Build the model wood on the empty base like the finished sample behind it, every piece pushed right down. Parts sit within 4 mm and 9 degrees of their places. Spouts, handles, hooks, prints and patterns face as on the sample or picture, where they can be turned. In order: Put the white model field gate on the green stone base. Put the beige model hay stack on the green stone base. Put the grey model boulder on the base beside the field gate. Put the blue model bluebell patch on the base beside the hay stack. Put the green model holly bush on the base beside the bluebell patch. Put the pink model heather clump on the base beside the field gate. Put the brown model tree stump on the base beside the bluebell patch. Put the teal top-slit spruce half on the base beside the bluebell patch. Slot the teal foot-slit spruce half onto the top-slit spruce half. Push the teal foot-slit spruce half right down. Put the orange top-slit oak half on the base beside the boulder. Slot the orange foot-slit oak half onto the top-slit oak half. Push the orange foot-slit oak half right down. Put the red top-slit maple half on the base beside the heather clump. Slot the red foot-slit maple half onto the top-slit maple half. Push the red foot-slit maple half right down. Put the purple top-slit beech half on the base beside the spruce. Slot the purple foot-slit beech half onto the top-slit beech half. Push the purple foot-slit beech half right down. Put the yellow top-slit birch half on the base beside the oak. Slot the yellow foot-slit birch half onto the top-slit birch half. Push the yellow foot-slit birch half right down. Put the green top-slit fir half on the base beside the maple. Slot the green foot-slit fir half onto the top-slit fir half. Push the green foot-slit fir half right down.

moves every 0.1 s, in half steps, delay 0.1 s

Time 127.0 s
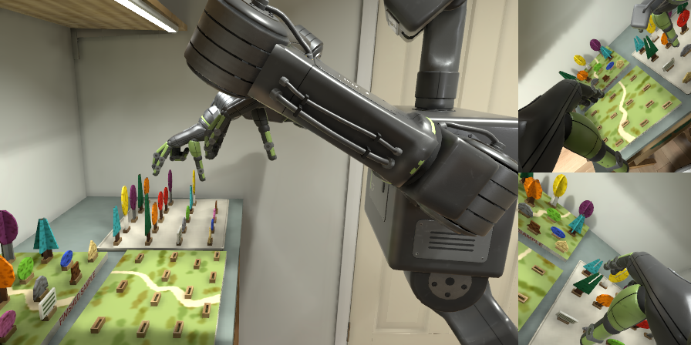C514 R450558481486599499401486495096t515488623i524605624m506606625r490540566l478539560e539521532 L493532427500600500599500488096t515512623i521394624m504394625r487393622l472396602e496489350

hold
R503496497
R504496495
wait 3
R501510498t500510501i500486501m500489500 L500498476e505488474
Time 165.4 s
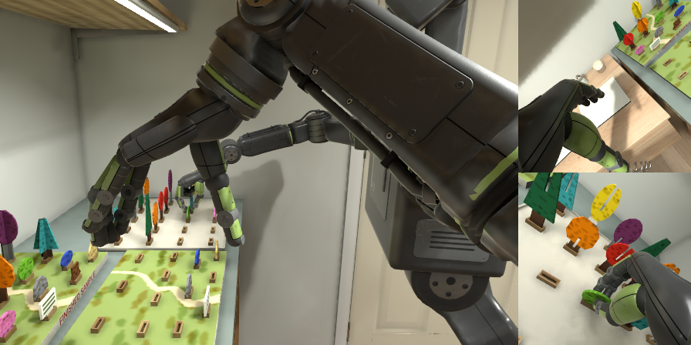C514 R447596524486599499401486494003t515535624i524553625m506552625r490541566l479539560e550532537 L481532329499600500599501488096t515512623i521394624m504394625r487393622l472396602e550523276

R503464497t502518493i497492496m499492495r500500498l500500498
R504446482t504532485i496485493m498485491r500500497
R504440462t506538479i496482491m498482489l501500497
R504444434t506536480i495482491r500500497
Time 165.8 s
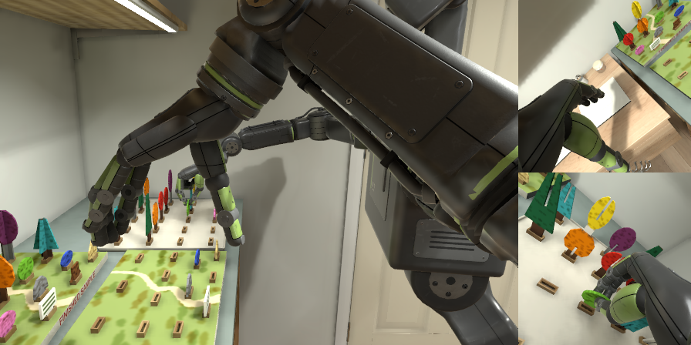C514 R447586521486599499401486494000t515538623i525550624m507551624r490540564l479539557e551529538 L481532329499600500599501488096t515512623i521394624m504394625r487393622l472396602e550523276

R507458413t506537479m497481488r500500497l501501497e486482496
R507472400i496481490r500500497e477486492
R507484398500502500500i495481491r500500497l500500498e470492488
R510494397r500500497l500500498e463500485
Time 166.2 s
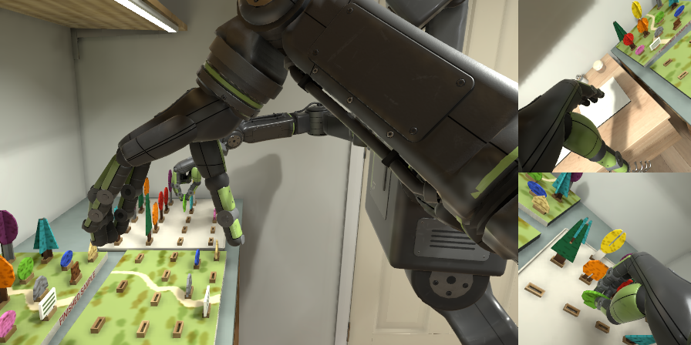C514 R448580500486599499401486495000t515539623i523551625m506551624r490540561l479540554e547527536 L481533329499600500599501488096t515512623i521394624m504394625r487393622l472396602e550523276

R507494398e456500480
R507498398498502499500i495481490r500501497l500501498e452500476
R509498399
R509498399
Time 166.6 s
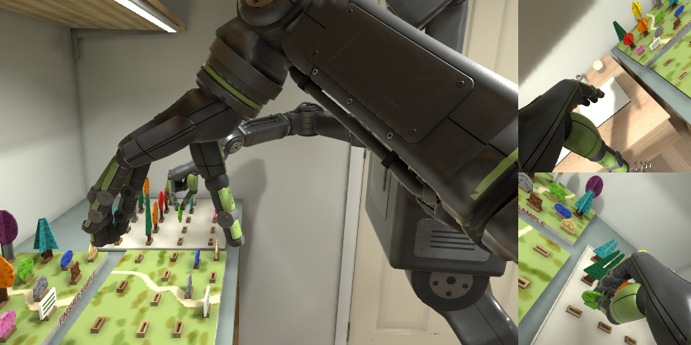C514 R449580478486599499401486496000t515538623i524551625m506551624r490541557l479541552e537527531 L481532329499600500599501488096t515512623i521394624m504394625r487393622l472396602e550523276

R507498398
R507498398r499501499l500501499
R507498398501502498500e435496446
R509498399e436494438
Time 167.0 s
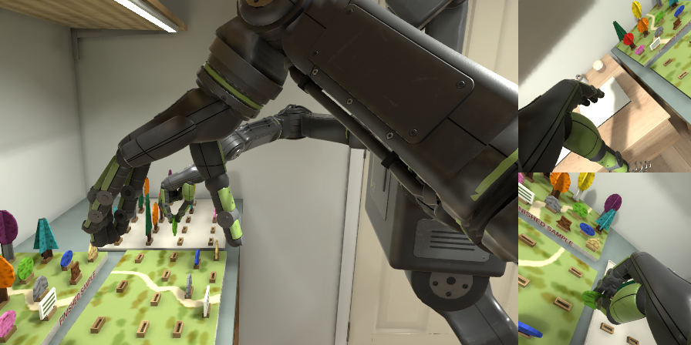C514 R450580456487599499401487497000t515538623i524551625m506551624r490542556l478541551e524528521 L481532329499600500599501488096t515512623i521394624m504394625r487393622l472396602e550523276

R507498398e441500438
R508504402e446508436
R507510413e451508434
R505518441499502502500
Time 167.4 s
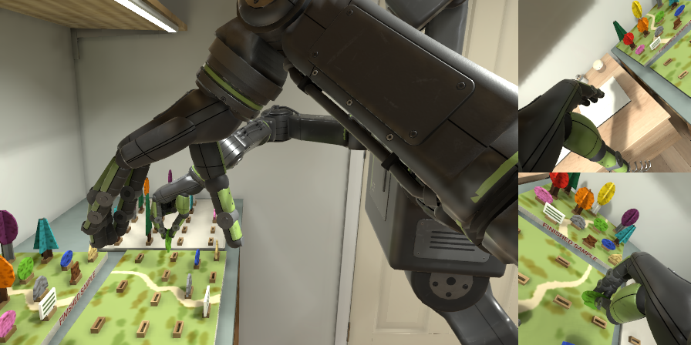C514 R451581435487599499401487497000t515538623i524551625m506551624r490542556l478542551e512528507 L481533329499600500599501488096t515512623i521394624m504394625r487393622l472396602e550523276

R503522469
R505514489
hold
hold
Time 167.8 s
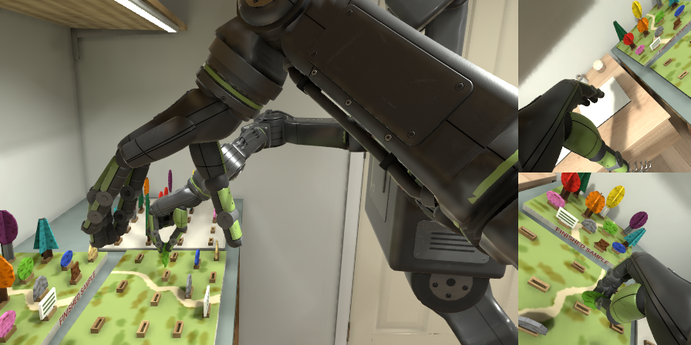C514 R452584430486599499401486498000t515538623i524551625m506551624r490542556l478542551e510531503 L481532329499600500599501488096t515512623i521394624m504394625r487393622l472396602e549523276

R502498501
R502500501498500499500
R499506502496500498500
R497514503492502498500
